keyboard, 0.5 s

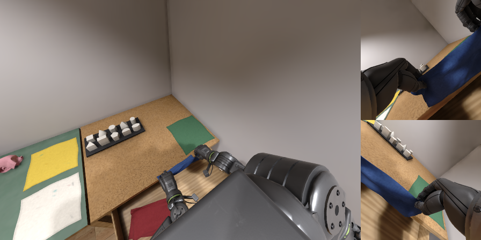R 94 623 319, -14 97 21, -53 -25 81, 0, tips 14 34 103, 17 45 105, 4 38 105, -11 38 102, -23 40 92. L -62 624 215, -25 81 53, 35 59 -73, 0, tips 12 -34 105, 18 -41 105, 3 -41 106, -11 -38 103, -23 -40 92. Base. Camera 1496, 0 72 69, 100 0 0

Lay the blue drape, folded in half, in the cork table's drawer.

R> d29 f41 s14 k2 l2 L> d29 f41 s14 k8 q1 l3
